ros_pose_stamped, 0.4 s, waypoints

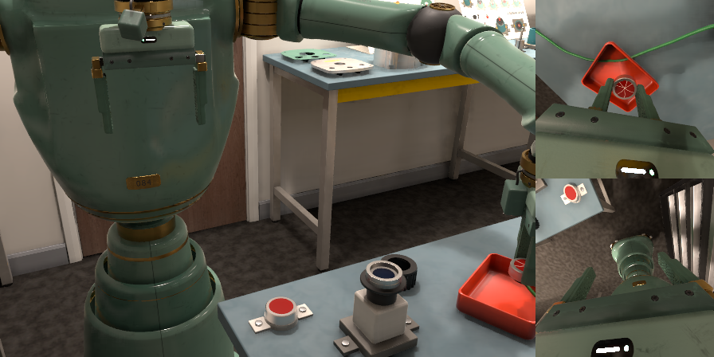R 348 19 239, 0 0 -100, 0 -100 0, 110. L 575 462 66, 0 0 -100, 87 -50 0, 39. Camera 1022 -23 453, -87 26 -42, 28 96 0
right_pose: {position: {x: 0.3483, y: 0.0194, z: 0.2385}, orientation: {x: 1.000, y: 0.000, z: 0.000, w: 0.000}}
right_gripper: {position: 0.1100}
left_pose: {position: {x: 0.5747, y: 0.4617, z: 0.0665}, orientation: {x: -0.866, y: -0.500, z: 0.001, w: 0.001}}
left_gripper: {position: 0.0391}

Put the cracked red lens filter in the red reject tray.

left_pose: {position: {x: 0.5667, y: 0.4580, z: 0.0598}, orientation: {x: -0.866, y: -0.500, z: 0.001, w: 0.001}}
left_gripper: {position: 0.0000}
